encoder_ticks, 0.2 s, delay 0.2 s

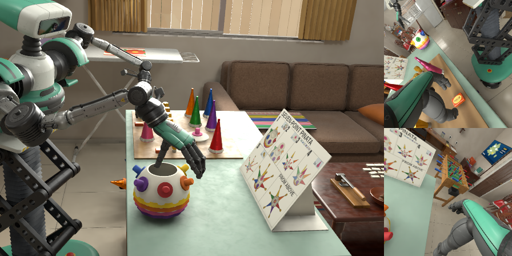R joints 90 37 -50 56 58 -77 8, 704 -332 273, 1 0 -100, 100 3 1, 96, tips 15 -12 123, 21 106 124, 4 106 125, -13 107 122, -28 104 102. L joints 67 115 -86 100 139 -69 -105, 261 505 73, -1 -1 -100, -31 95 0, 55, tips 15 -12 124, 24 -81 126, 6 -82 126, -10 -41 66, -22 -39 59. Torso joints 239. Base. Camera 977 -1318 801, -22 90 -37, 96 27 7
3068,2473,1480,2685,2706,1170,2139,96,15,-12,123,21,106,124,4,106,125,-13,107,122,-28,104,102,2810,3352,1066,3184,3632,1262,856,55,15,-12,124,24,-81,126,6,-82,126,-10,-41,66,-22,-39,59,239,0,0,2048

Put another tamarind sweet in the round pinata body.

3068,2472,1480,2685,2706,1170,2139,96,15,-12,123,21,106,124,4,106,125,-13,107,122,-28,104,102,2808,3346,1060,3182,3630,1267,850,49,15,-16,124,24,-77,126,6,-78,126,-10,-41,65,-21,-39,59,239,0,0,2048
